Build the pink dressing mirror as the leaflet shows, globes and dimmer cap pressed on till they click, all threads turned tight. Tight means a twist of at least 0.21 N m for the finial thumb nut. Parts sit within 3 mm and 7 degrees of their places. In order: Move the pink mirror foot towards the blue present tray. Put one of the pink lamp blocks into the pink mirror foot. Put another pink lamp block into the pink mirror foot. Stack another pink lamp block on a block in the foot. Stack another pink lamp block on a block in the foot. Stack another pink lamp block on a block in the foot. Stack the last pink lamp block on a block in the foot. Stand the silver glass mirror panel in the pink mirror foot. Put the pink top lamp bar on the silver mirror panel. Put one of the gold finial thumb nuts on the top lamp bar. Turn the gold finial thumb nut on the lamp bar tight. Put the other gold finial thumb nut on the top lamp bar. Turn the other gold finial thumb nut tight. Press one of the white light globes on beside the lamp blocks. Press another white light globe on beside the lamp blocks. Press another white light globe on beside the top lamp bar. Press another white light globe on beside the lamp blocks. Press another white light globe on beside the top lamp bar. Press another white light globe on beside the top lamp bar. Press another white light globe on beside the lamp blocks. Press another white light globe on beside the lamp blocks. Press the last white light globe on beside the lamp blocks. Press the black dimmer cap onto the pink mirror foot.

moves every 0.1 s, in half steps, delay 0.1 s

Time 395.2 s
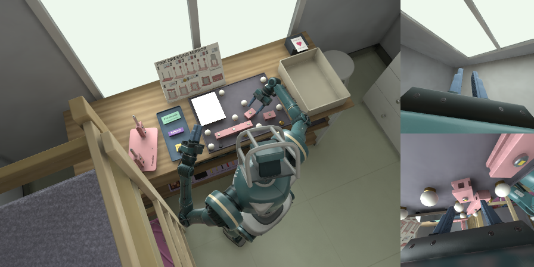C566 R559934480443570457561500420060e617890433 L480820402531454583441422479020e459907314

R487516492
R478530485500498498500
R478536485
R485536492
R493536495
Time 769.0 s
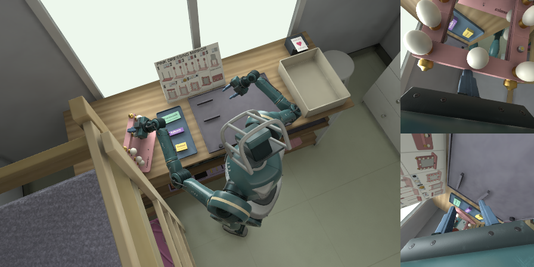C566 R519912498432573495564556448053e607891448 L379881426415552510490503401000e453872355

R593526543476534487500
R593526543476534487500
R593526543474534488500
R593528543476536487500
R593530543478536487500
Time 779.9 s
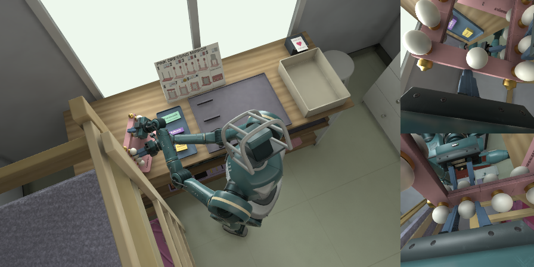C566 R383901398409499459499600500035e507899420 L379881426415551509490502400000e453872355

hold
R488510504
R502512498
R503514495
R503514495
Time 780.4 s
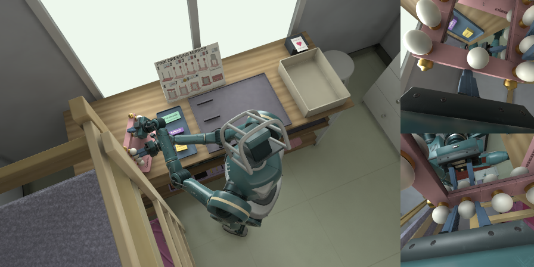C566 R383901398408499461499600500034e508900421 L379881426415552510490503401000e453872355

hold
hold
R498512498
R494510501500500498514
R494508501
hold
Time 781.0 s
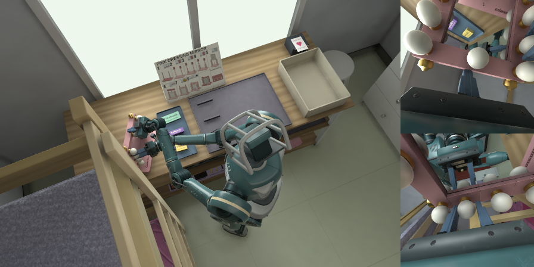C566 R383902397408499461500600499043e509900420 L379881426415552510490503401000e453872355

hold
R499506506 L495562493
R525506519 L495540491
R553508533504500499495e559532560 L497514492
R568516539525504503500e572530577 L505488493
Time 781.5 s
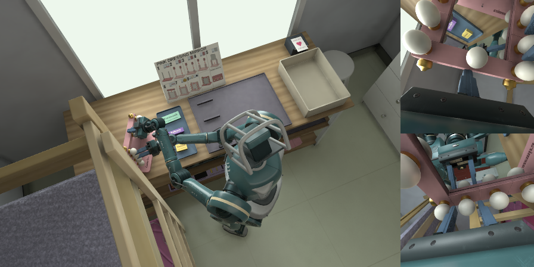C566 R387902400408500461500600500048e511902423 L379881426416554509491502400000e453871355

R570516538544510510500 L515464494
R570514536557512514500e577534515 L529446490
R570520540570514512500e579542475 L550456483497500496500
R570528549582518510500 L567470474497500494500e507526491
R574530554592518509500 L580478468497500494500
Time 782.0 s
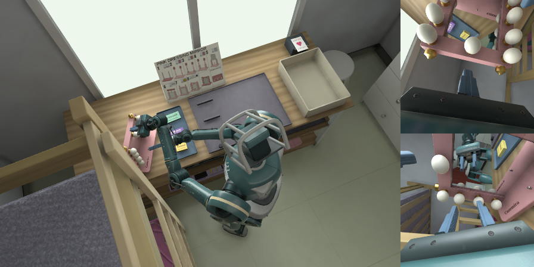C566 R407907411404508473494587549043e532911432 L387871423419559507491500400000e452870354

R581530555600516504500 L590480463
R582530553603514497500 L589482457497498496500
R580532551602512493500 L583484448497498496500
R573530546595510488500 L567486444498500498500e525544492
R566526539587508484500 L548490439500500500500e566568513
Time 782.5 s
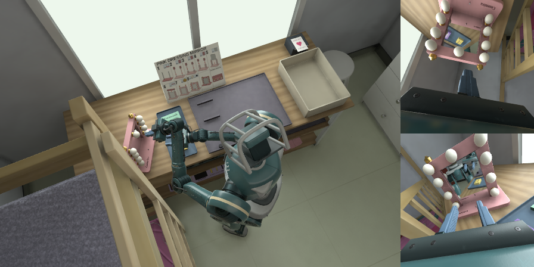C566 R428914425402521500503513599043e554918427 L410866411421561507491499400000e454879350

R568526535586504480500 L521498438502498502500e570568510
R574528536593502471500 L486510443503498506500e534548481
R578528535596500462500 L470512460503498508500
R577526533595496456500 L479508479
R579526531592492449500
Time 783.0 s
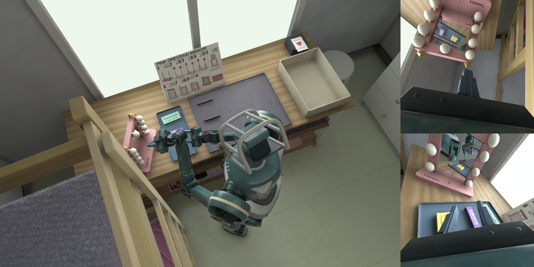C566 R449921435410534526496432574043e570916430 L411866397419558508491501400000e464892348

R581528527587490443500
R582526523582486436500
R583526518575482431500
R583526516568476426500
R585526512562474423500
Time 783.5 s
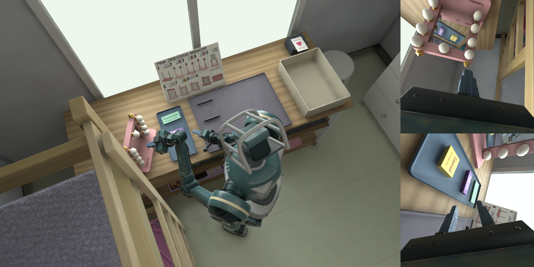C566 R469927441427550548449415511043e578910443 L410866397419558508491501400000e464893347

R586524508553470420500
R587524504545468417500
R583522502537468422500
R573518502529472431500
R555514500517478449500
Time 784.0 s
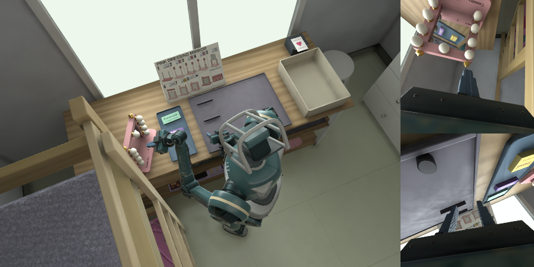C566 R494933443458568560411483458043e578904453 L411866397419558508491501400000e464893347

R526508500507490475500
hold
hold
hold
hold
R502500500
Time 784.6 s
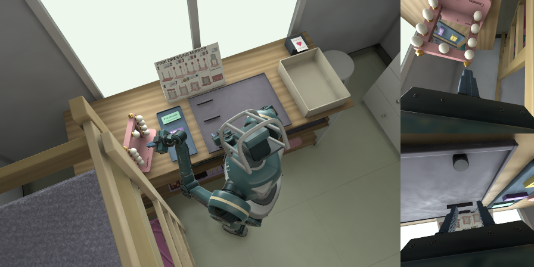C566 R499934443466571562413500451043e578903455 L411866397419558508491501400000e464893347

R504496497 L500502500
R504496497
hold
R500500500
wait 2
B500501499
B499506494
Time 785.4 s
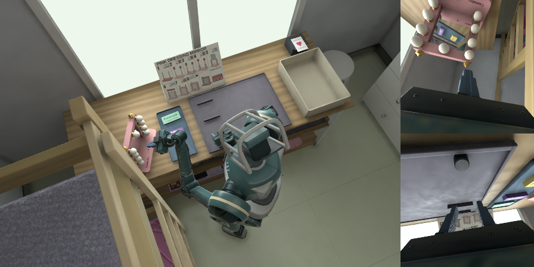C566 R500933443466571561413500451043e578903455 L411867397419558508491501400000e464893347

R500500500 B497514486
B496522479
B495527474
B495530470
B494532468
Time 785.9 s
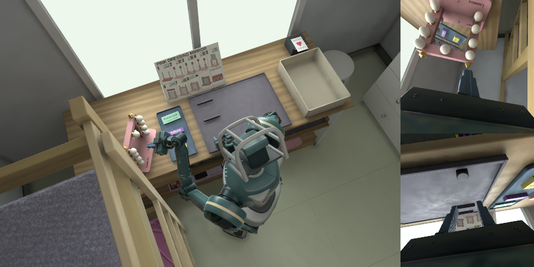C566 R503933437469571563410500456043e581903445 L411867397419558512486501401000e461893343

B494532469
B495529472
B496524476
B497517482
B498510490
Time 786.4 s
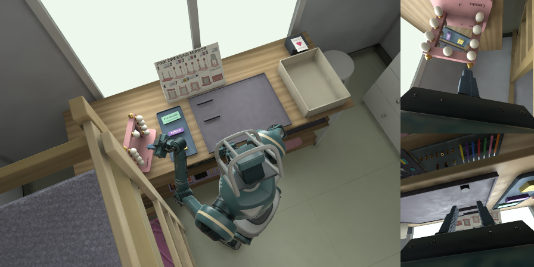C566 R507933425477571567405500467043e586903425 L411867396421558522474501403000e456893337

hold
hold
hold
hold
hold
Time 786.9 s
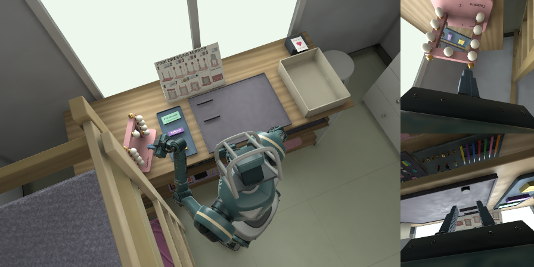C566 R508934424478571567405500468043e586903422 L411867396422558523473501404000e455893336

R497518505
R493536511
R493540511
R495536509
R497534508
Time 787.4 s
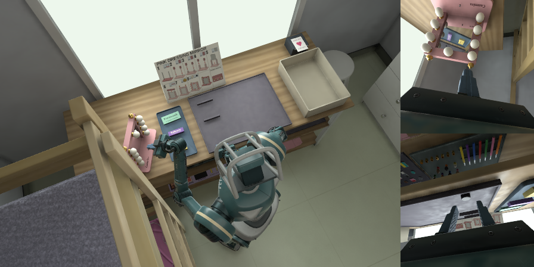C566 R507939426478571567405500468043e587903421 L411867396422558523473501404000e455893336

R497530508500500500460
R499520504500500500460
R498508500500500500461
hold
R500500500
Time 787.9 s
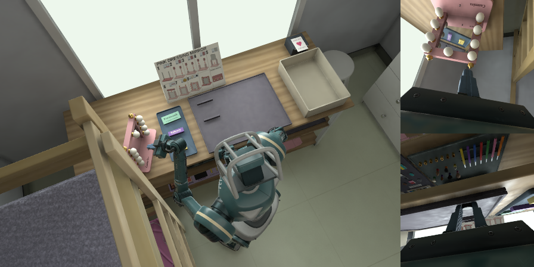C566 R506946427478571567405500469023e587903421 L411867396422558523473501404000e455893336

hold
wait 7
R500466502
R498432502
R479420507500496500500
R454426515500490502500
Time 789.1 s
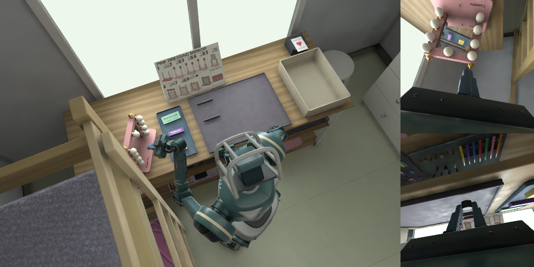C566 R506939428478571567405500468023e586902422 L411867396422558523473501404000e455893336

R425448525500484502500
R405470530500480500500
R395480529500478502500
R393484525500476502500
R392486521500474502500
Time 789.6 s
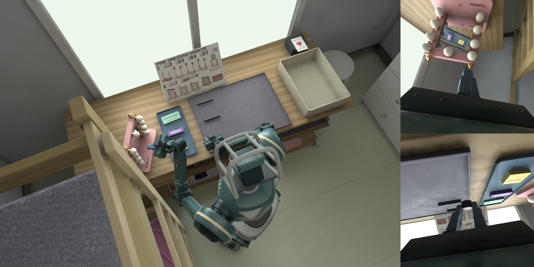C566 R488926433469571564410500457023e571903428 L411867396422558523473501404000e455893336

R391486516498472500500
R390490510498470500500
R389494504500470502500
R390500495500470502500
R391506487500470500500e430492490
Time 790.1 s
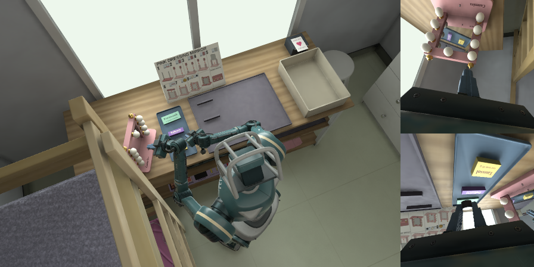C566 R455922438453571552425499433023e551901431 L411867396422558523473501404000e455893336

R392512479500470500500
R393518471500472500500
R396526464500474500500
R399532460500476502500
R403536457500476502500
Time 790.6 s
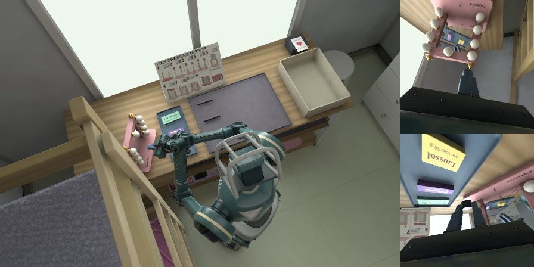C566 R426926432441571538445500416023e531897427 L411867396422558523473501404000e455893336

R409538456500478500500
R421534459500482500500
R438530464500486502500
R467520480500492502500
R491510493
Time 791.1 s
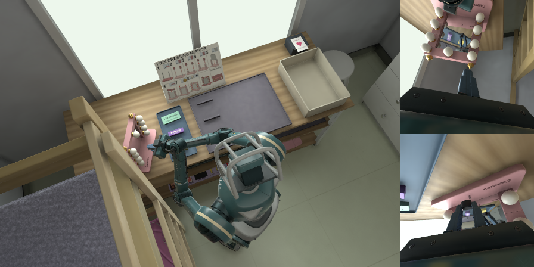C566 R403934421435571527461500408023e513892417 L411867396422558523473501404000e455893336

hold
hold
hold
hold
R481506509
R462512518
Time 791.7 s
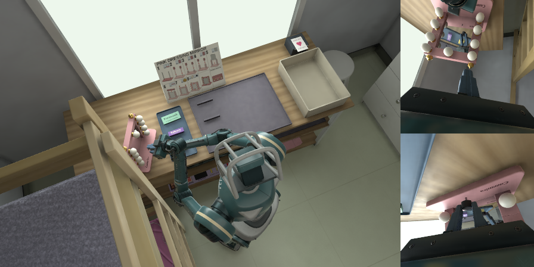C566 R401935420434570527463500407023e512892416 L411867396422558523473501404000e455893336

R460516518
R470520514
R485522508
R496522503
R500516500
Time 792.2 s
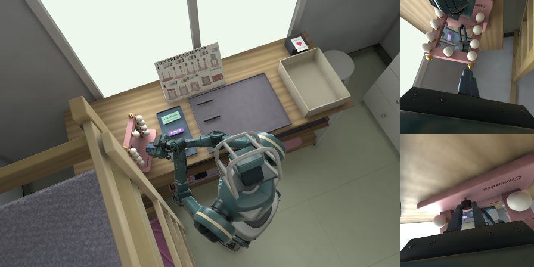C566 R393940424434571527463500407023e503886410 L411867396422558523473501404000e455893336

hold
hold
R502510500
R502520500
R504528499
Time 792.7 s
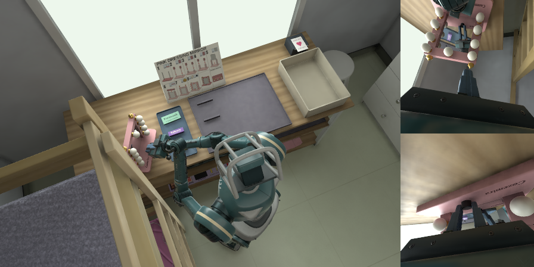C566 R393942424434570527463500407023e503886409 L411867396422558523473501404000e455893336

R504536499
R506544499
R506550499
R508546499
hold
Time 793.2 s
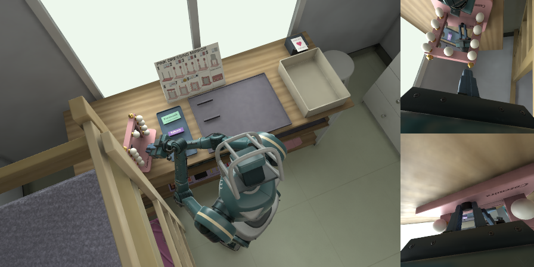C566 R393943425432568527463500407023e502886408 L412866395421557523473501404000e455893336

hold
R500514498
R493488497
R492480497
hold
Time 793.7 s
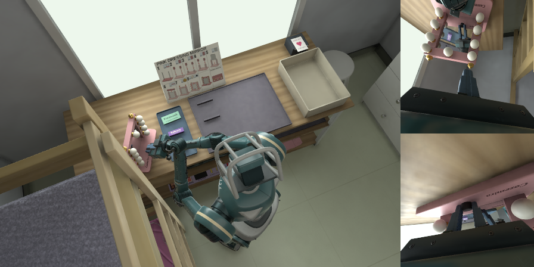C566 R393943425434571527462500407023e502886408 L411867396422558522473501404000e455893336

hold
hold
R496490499
R500498498501498504515
R500500500
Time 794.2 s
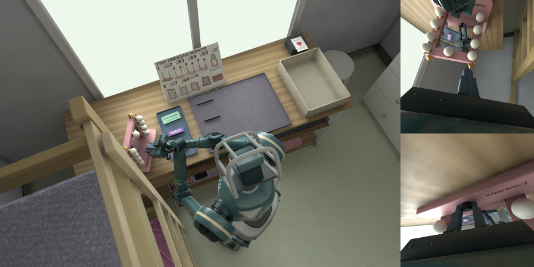C566 R393943425435572527462500407023e502885408 L411867396422558523473501404000e455893336

hold
hold
R502498500
R513472494
R529442490
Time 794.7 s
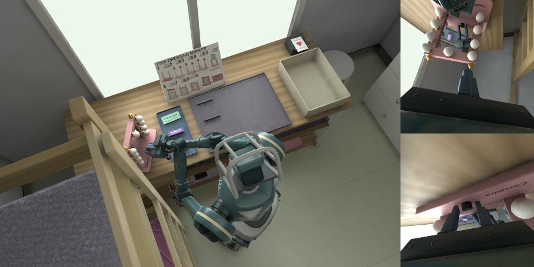C566 R393943425434571526463500407038e502885409 L411867396422558523473501404000e455893336

R550426485e558530550
R566424480
R566436480
R556452484
R533474491
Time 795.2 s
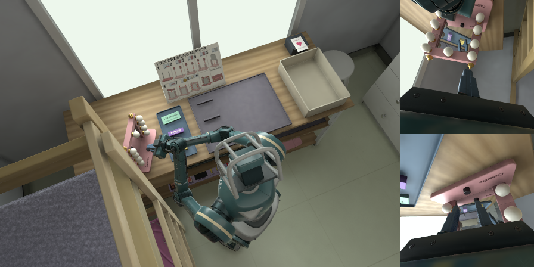C566 R407925420434571526463500407038e516892421 L411867396422558523473501404000e455893336

hold
R500500500
hold
hold
hold
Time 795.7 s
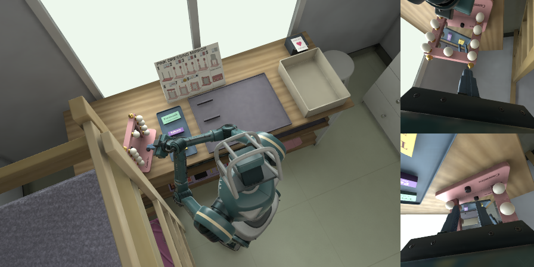C566 R411921419434571526463500407038e519893423 L411867396422558523473501404000e455893336

hold
hold
hold
hold
hold
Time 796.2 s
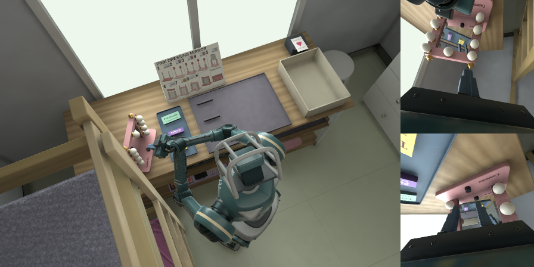C566 R411921419434571526463500407038e519893423 L411867396422558523473501404000e455893336

done
